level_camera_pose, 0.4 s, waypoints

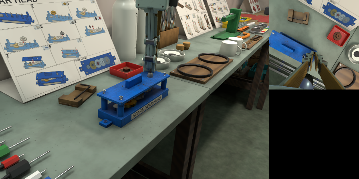R 57 240 701, 0 100 0, 26 0 97, 7. Base. Camera 331, 2 42 91, 100 -4 0
R514560425500600500526500597007 B500500500

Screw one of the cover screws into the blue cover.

R514560425500600500580500560005 B500499500
